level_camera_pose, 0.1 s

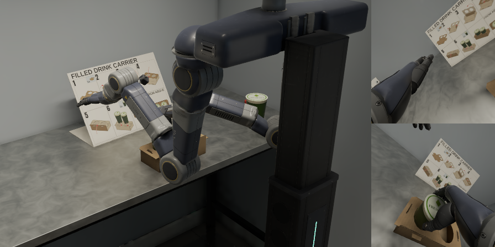R -93 757 1541, -16 98 15, -64 -22 74, 81, tips 15 2 126, 22 101 126, 4 94 126, -13 93 122, -28 96 107. L -273 671 1467, -12 98 13, 65 18 -74, 28, tips 56 -104 74, 27 -143 97, 4 -150 106, -17 -145 97, -40 -123 86. Base. Camera 1727, 0 42 91, 100 1 0
R477689635484598515436478574081t500500500i500500500m500500500r500500500l500500500 L432668617488598513565518426028t500500500i500500500m500500500r500500500l500500500 B500500500

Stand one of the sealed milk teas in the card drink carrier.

R477690635484598514436479574069i499501499m499501500r500502500 Lm500497496
